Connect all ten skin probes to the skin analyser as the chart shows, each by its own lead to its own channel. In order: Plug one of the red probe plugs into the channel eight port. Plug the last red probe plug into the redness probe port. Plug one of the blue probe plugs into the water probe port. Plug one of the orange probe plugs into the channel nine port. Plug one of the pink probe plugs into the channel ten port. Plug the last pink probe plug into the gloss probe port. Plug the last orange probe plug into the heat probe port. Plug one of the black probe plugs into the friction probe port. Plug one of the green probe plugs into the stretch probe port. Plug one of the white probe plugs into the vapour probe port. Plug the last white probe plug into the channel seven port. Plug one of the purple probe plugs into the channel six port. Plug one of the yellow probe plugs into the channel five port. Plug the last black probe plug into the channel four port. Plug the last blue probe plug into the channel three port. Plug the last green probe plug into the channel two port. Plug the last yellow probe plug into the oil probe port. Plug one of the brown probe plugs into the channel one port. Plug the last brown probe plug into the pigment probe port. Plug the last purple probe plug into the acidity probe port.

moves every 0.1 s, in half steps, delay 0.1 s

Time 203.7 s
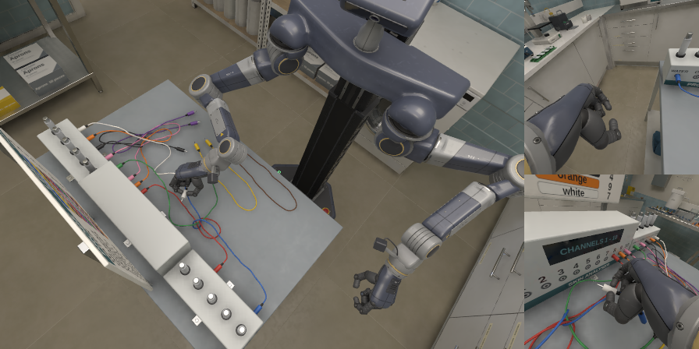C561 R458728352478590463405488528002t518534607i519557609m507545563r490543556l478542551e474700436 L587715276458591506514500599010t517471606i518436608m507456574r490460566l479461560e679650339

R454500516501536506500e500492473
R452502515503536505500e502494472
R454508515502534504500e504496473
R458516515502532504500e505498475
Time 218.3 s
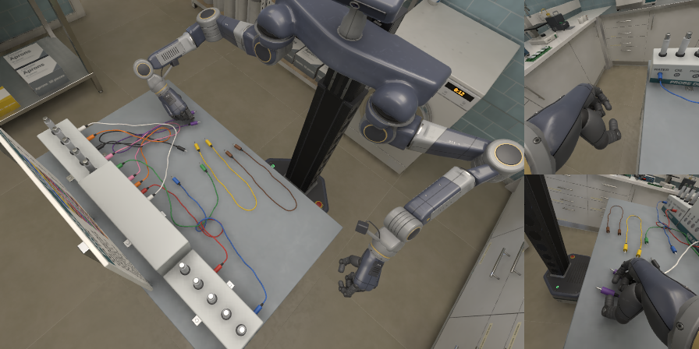C561 R453745449535591523555500416014t517527607i517567608m507544574r490540566l479539560e474683504 L578715287458591506514500599010t517471606i518436608m507456574r490460566l479461560e669650349

R501510502
R501504502
hold
hold
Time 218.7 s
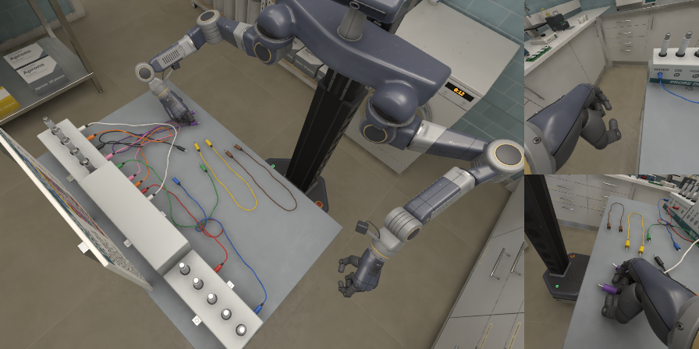C561 R453748449536591523555500416014t517527606i517567608m507544574r490540566l479539560e474684504 L578715287458591506514500599010t517471606i518436608m507456574r490460566l479461560e669650349

hold
Rt500505500i500495500
hold
Ri500495500
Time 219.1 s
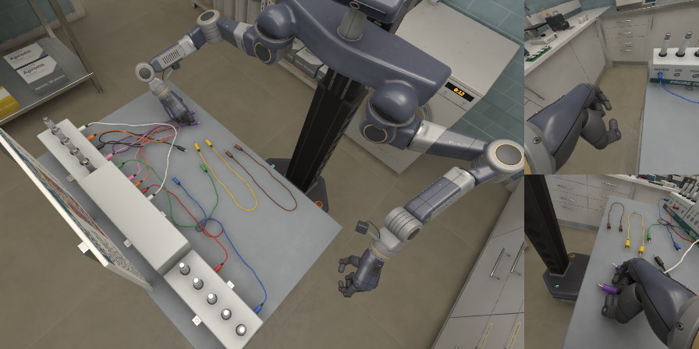C561 R453748449535591523555500416009t517530606i518564608m507544574r490540566l479539560e474684504 L578715287458591506514500599010t517471606i518436608m507456574r490460566l479461560e669650349

Ri501495500
Ri501495500
Rt500502500i501495500
Rt500503500i500495500
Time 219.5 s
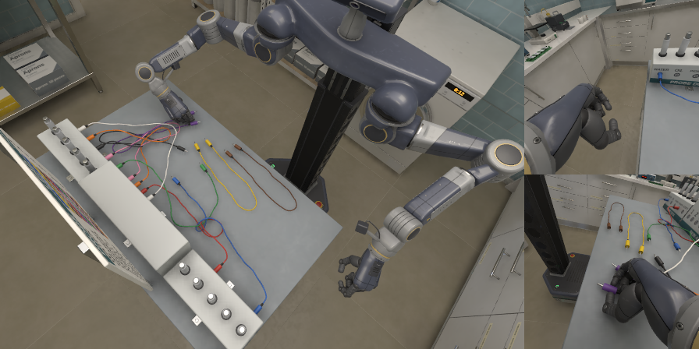C561 R453748449535591523555500416005t518532606i519559608m507544574r490540566l479539560e474684504 L578715287458591506514500599010t517471606i518436608m507456574r490460566l479461560e669650349

Rt500501499i500498499
Rt501505497i501494496m500500498r500501498l500501498
R501502502t501510494i502490493m500500497r500500497l501500497
R501496502t501508497i502493496m500500497r500500497l501500497
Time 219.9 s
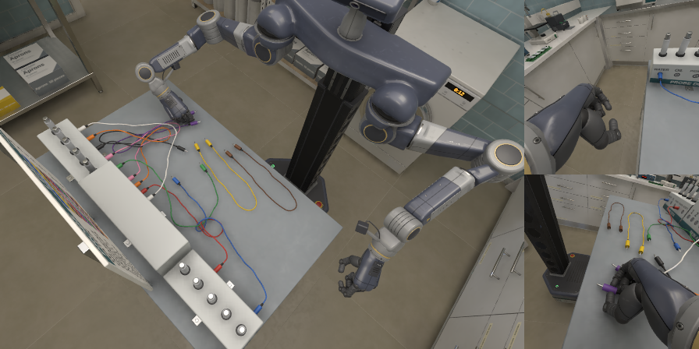C561 R453749449535591523555500416002t518534605i519557607m507544572r490540564l479539558e474685504 L578715287458591506514500599010t517471606i518436608m507456574r490460566l479461560e669650349

R501488502t500503499i501496498m500500497r500500497l501500497
R501480497500502500500m500500497r500500497
R502470490500510500500m500500497r500500497l500500498
R504466482498520501500m500500497r500500497l500500498
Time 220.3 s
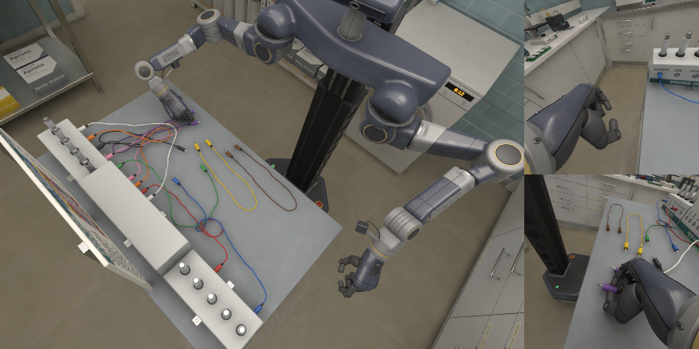C561 R453745448536591522552500415002t518534606i519558608m507544569r490540561l479539555e475683505 L578715287458591506514500599010t517471606i518436608m507456574r490460566l479461560e669650349

R505468475497528499500
R504470469497534499500m500500497r500501497l500501498e516494519
R505472466497538499500
R505472466497538499500m500500497
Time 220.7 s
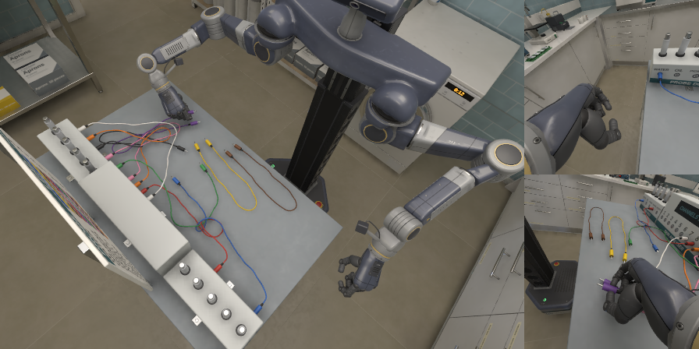C561 R454738441540591511530499405002t518534606i519558608m507544565r491541558l479540552e479683509 L578715287458591506514500599010t517471606i518436608m507456574r490460566l479461560e669650349

R505472466497538499500m500501498r499501499l500501499
R505472466497538499500
R505472466497538499500r499501499l500501499
R504476464496536500500r500501499l500501499e522498518
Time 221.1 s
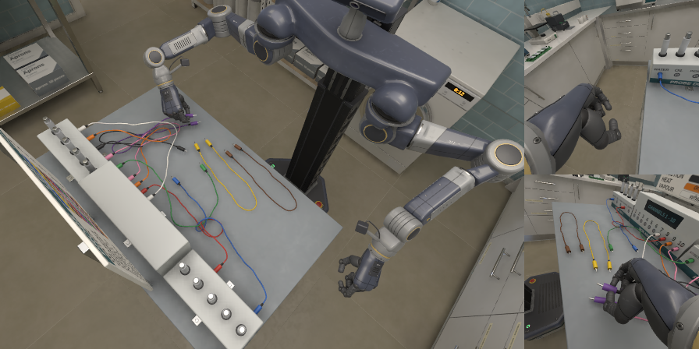C561 R455732433543590498501497400003t518534606i519558608m507545563r490542557l478541552e484684513 L578715287458591506514500599010t517471606i518436608m507456574r490460566l479461560e669650349

R502482463496536502500
R498488461498538501500t500503498r500501499
R495492460498538501500
R494494458496538502500
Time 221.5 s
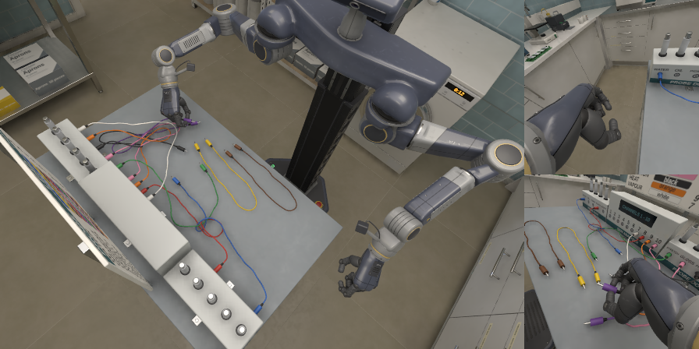C561 R455729424540591486477496403003t518534606i519558608m507545563r490542556l478542551e487684516 L578715287458591506514500599010t517471606i518436608m507456574r490460566l479461560e669650349

R494494458496538502500t500505497i501493497e505492506
R494494458496538502500t500506497i501492496
R493494459498538501500t500507496i501491495
R493494459498538501500t501508495i502490494
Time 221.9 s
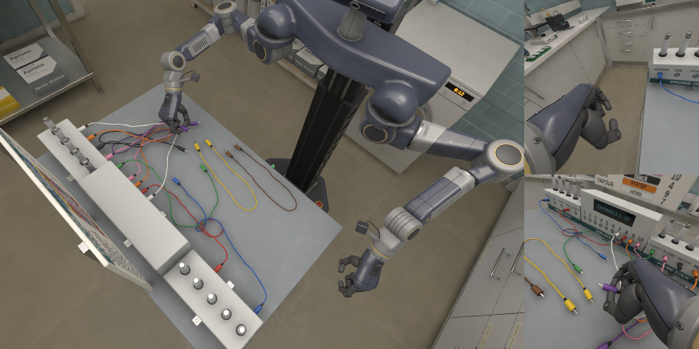C561 R453728414534590474451494413002t518534606i518557608m507545563r490543556l478542551e488683517 L578715287458591506514500599010t517471606i518436608m507456574r490460566l479461560e669650349

R494494458498538501500t501507496i502491495m500500499r500501500
R496494457498538501500t501508496i502490495
R497494459497538504500t501509495i502489494
R497494459497536504500
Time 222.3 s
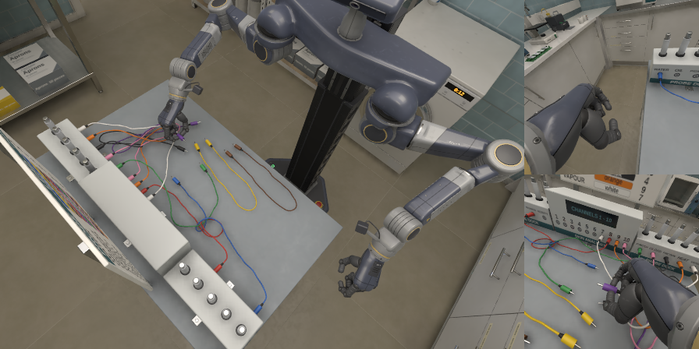C561 R451727403523591464426492433002t518534605i518557608m507545562r490543556l478542551e482677514 L578715287458591506514500599010t517471606i518436608m507456574r490460566l479461560e669650349

R495494460498534501500t500508496i502491495
R495496460498536501500t500504498i501494497
R497500459499538503500t500502498i501495497
R497502459500538504500t500504498i501494497
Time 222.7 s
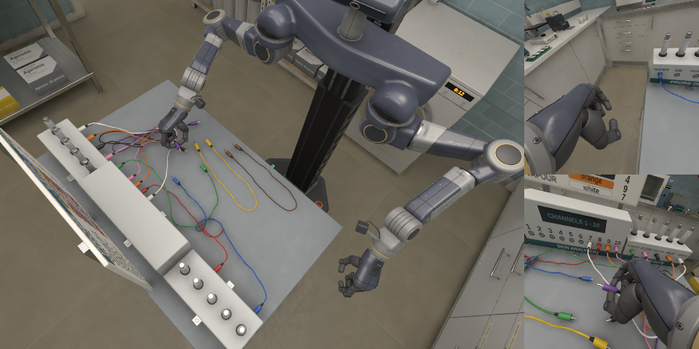C561 R449727394512590459411491455002t518534606i518558608m507545562r490543556l478542551e479691505 L578715287458591506514500599010t517471606i518436608m507456574r490460566l479461560e669650349

R497502459500538504500t500505497i501492495
R499504458499538503500t500506497i502491495
R501504457499538503500t501508496i502490494e475544416
R499504458499538503500t501509495i502489493e474532410
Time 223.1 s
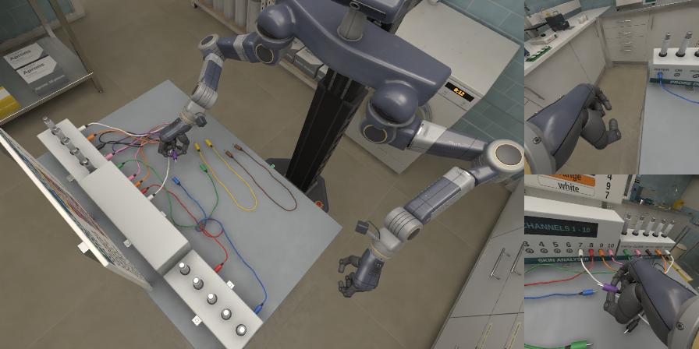C561 R448727384498590457402489482002t518534605i518557607m507545562r490543556l478542551e474703488 L578715287458591506514500599010t517471606i518436608m507456574r490460566l479461560e669650349

R501504457499536503500
R501506457501536502500t501509496i502489495
R501506457502536504500t501510495i502488494
R501504457502536504500t501509496i502489495
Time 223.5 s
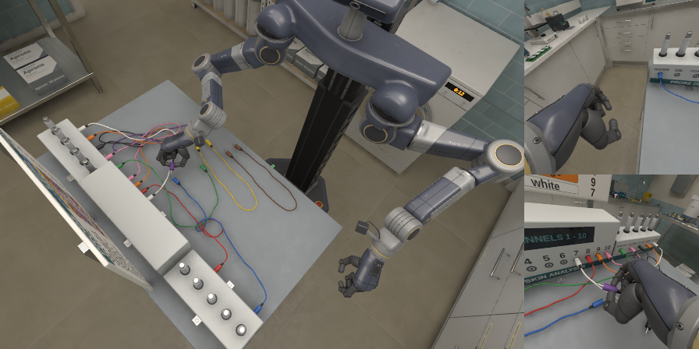C561 R448728375486590459401488506002t518534606i518557608m507545562r490543556l478542551e471707473 L578715287458591506514500599010t517471606i518436608m507456574r490460566l479461560e669650349

R501504457499536503500t501508496i502490495e490500402
R501504457499536503500t500504498i501493497e495494402
R501504457502536504500e502492402
R501504457502536504500e509488403
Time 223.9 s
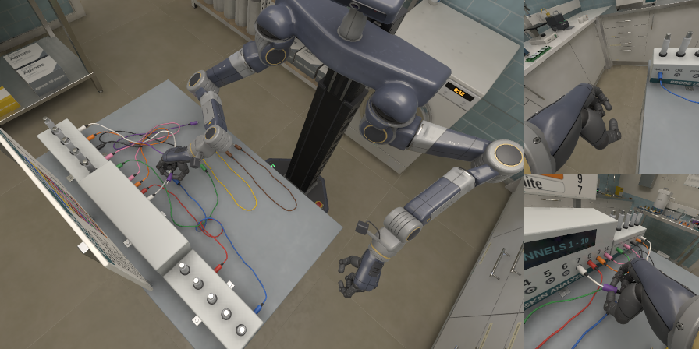C561 R447730365472590466408485536002t517534606i518557608m507545562r490543556l478542551e469708446 L578715287458591506514500599010t517471606i518436608m507456574r490460566l479461560e669650349

R501504457501536502500e514484408
R501504457501536502500
R499504458501534502500
R498510465501530502500
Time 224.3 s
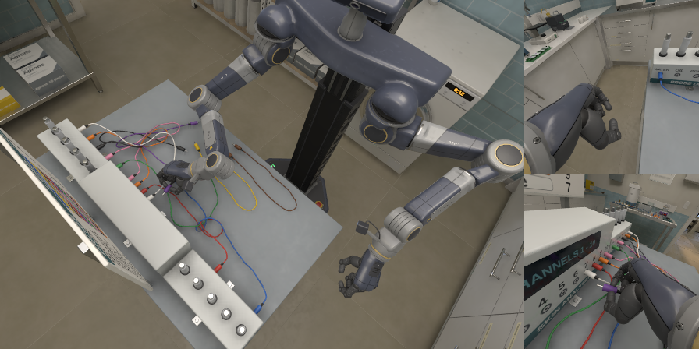C561 R447731356464590474419483556002t517534606i518557608m507545562r490543556l478542551e472705431 L578715286458591506514500599010t517471606i518436608m507456574r490460566l479461560e669650349

R494520474501522502500
R492522484498512501500
R493518495
R496512500t501504498
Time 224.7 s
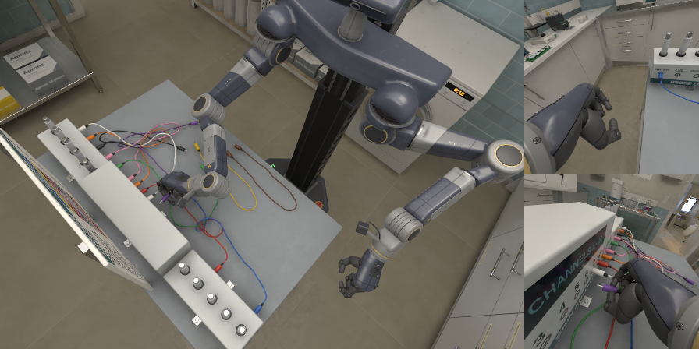C561 R445735351460589480428483567002t517534606i518557608m507545562r490543556l478542551e477703419 L578715286458591506514500599010t517471606i518436608m507456574r490460566l479461560e669650349

hold
R499500503
hold
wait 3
R498498505
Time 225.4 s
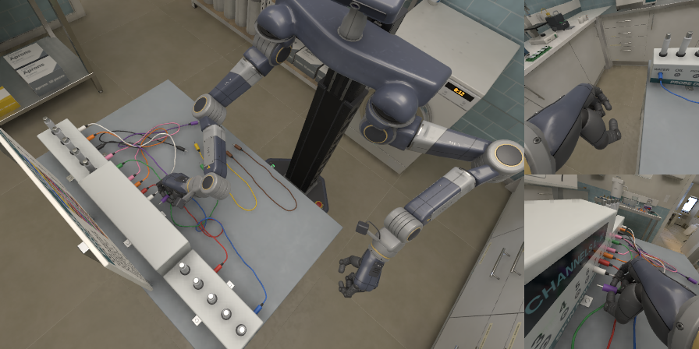C561 R445736351460589480428483567002t517534606i518557608m507545562r490543556l478542551e477703420 L578715286458591506514500599010t517471606i518436608m507456574r490460566l479461560e669650349

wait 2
R499498503
hold
R498498501
R493498495499508503500
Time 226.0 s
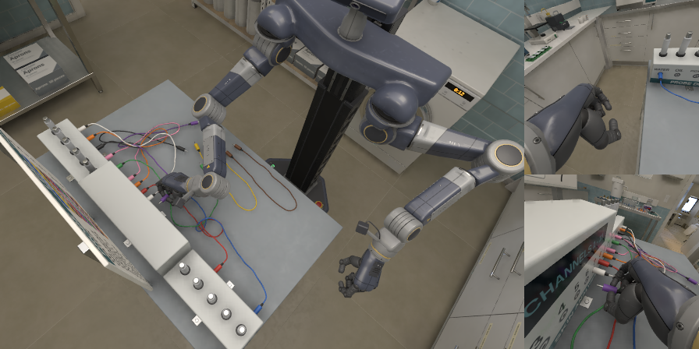C561 R444736351460589480428483567002t517534606i518557608m507545562r490543556l478542551e477703420 L578715286458591506514500599010t517471606i518436608m507456574r490460566l479461560e669650349

R487500488497512504500
R487500487497508504500
R487498488
R488496490500502500500
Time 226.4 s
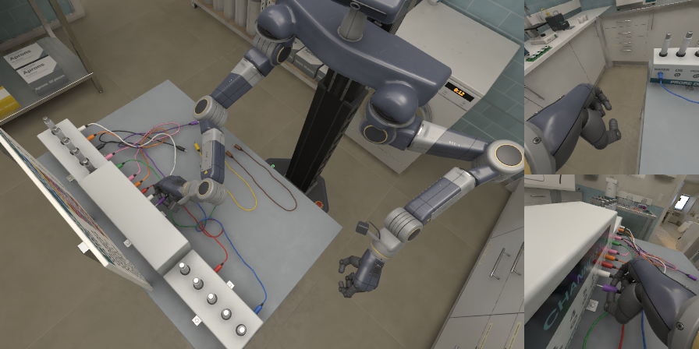C561 R441736348457588481432482571002t517534606i518557608m507545562r490543556l478542551e479701415 L578715286458591506514500599010t517471606i518436608m507456574r490460566l479461560e669650349

R489498492
R492500493500502500500
R495498494
R496498496498502501500i502492495
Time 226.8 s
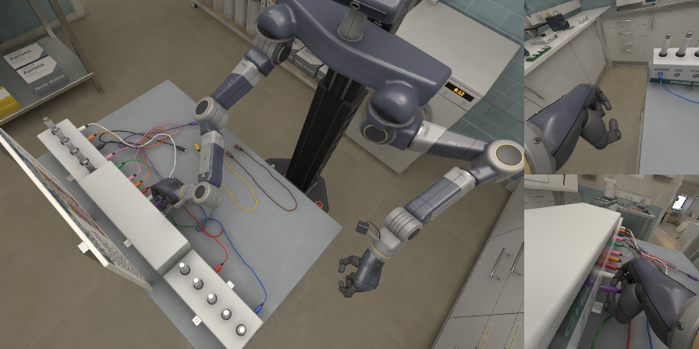C561 R440736346457588482433482572002t517534606i518557608m507545562r490543556l478542551e480700413 L578715287458591506514500599010t517471606i518436608m507456574r490460566l479461560e669650349

Rt502507497i502491496
Rt502509496i502490495
R496500500t502510495i502489494
Rt502511494i502488493
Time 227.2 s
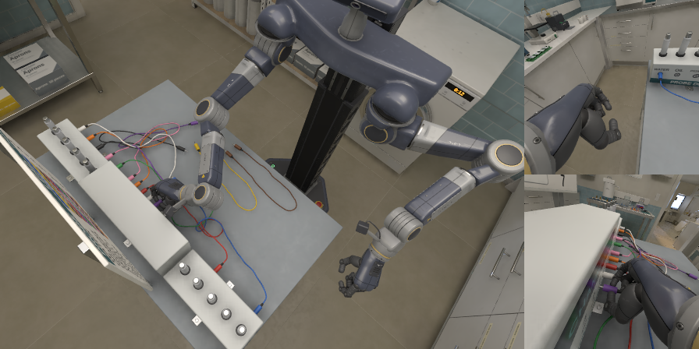C561 R440736346456588482434482573002t517534606i519557608m507545562r490543556l478542551e480699412 L578715287458591506514500599010t517471606i518436608m507456574r490460566l479461560e669650349

Rt503515492i503485490m500500501
R494500496499504498500t503520488i503480486
R490500494499510498500t504521488
R489500492500512500500t504521487
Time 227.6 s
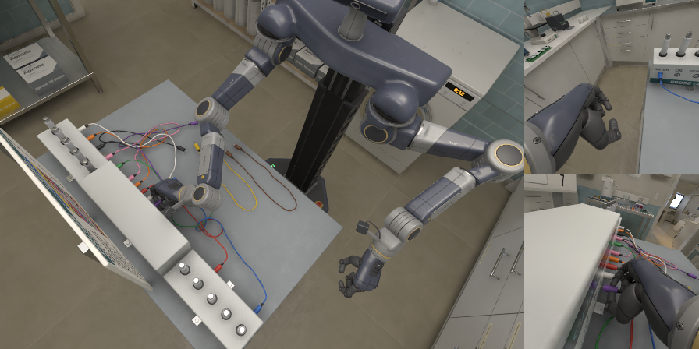C561 R439736345456588484437482576002t516534606i519557608m507545563r490543556l478542551e481698410 L578715287458591506514500599010t517471606i518436608m507456574r490460566l479461560e669650349

R489500492500514500500i504480486
R489500492500512500500
R489498492498510501500
R487498491498508501500
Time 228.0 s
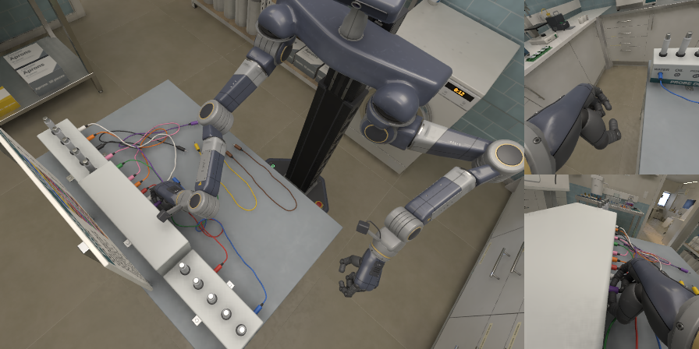C561 R439736345454588489444482581001t513535606i519557608m507545563r490543556l478542551e484695405 L578715287458591506514500599010t517471606i518436608m507456574r490460566l479461560e669650349

R487498491497506499500
R487498491499504498500
R487498493500504500500
R489498492
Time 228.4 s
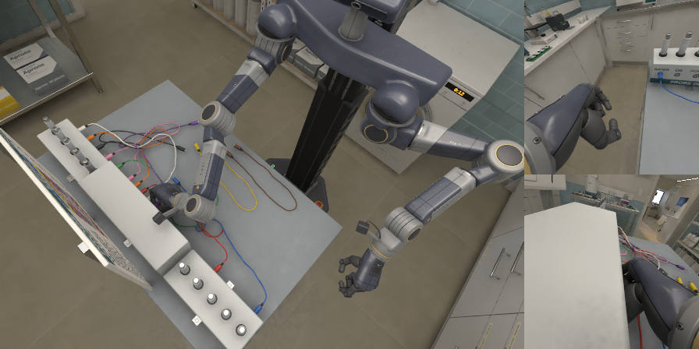C561 R438736344454589491448482583001t512535606i519557608m507545563r490543556l478542551e486692402 L578715287458591506514500599010t517471606i518436608m507456574r490460566l479461560e669650349

R489498492498498501500
R491498496498492501500
R496498500498488501500
R498498505497484499500
